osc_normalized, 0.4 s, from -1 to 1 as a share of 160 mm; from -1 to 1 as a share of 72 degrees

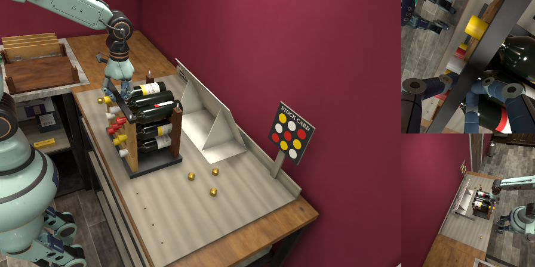R 361 -11 280, -4 0 -100, 100 -2 -4, 13, tips 0 -22 146, 6 9 142, -4 9 142. Base. Camera 121 -854 868, 44 62 -65, 86 -50 11

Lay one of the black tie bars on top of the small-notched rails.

[0.000, 0.000, -0.017, 0.000, 0.000, 0.000, 0.70, 0.000, 0.000, 0.000, 0.000, 0.000, 0.000, 0.000, 0.000, 0.000, 0.000, 0.000, 0.000]
